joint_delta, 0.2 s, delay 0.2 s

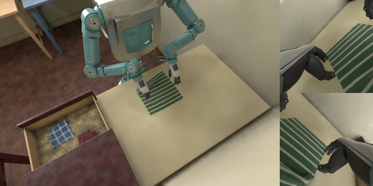R joints 18 25 -45 122 -1 -88 51, 402 -123 77, 0 0 -100, 100 -1 0, 48, tips 15 15 124, 21 78 125, 4 78 125. L joints 43 35 -75 121 10 -86 76, 403 108 78, 0 1 -100, -100 2 0, 49, tips 15 -15 124, 21 -78 125, 4 -79 125. Torso joints 369. Base. Camera 820 -355 1005, -42 20 -89, 49 87 -3

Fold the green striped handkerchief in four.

R494501498489494515503499t500500500i500499501m500500500 L491493497484490510505500t500500500i500500500m500500500 B500500500
